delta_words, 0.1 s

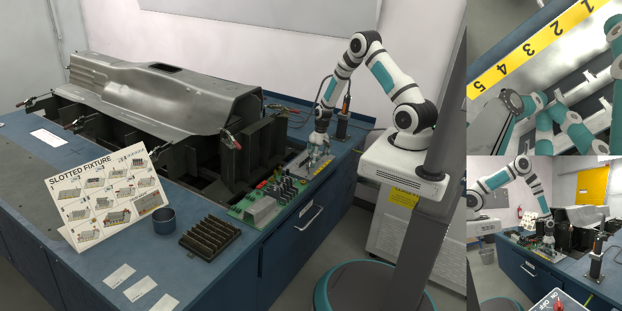R 430 949 1618, -5 100 -4, -80 -2 61, 3, tips 0 -8 147, 89 -29 145, 7 8 147, -6 8 147, -90 -29 145. Base. Camera 996, 0 50 87, 100 0 0

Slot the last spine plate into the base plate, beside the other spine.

R down 1 open 1t500499500i500500500m500501500r499500500l500500500 B500500500
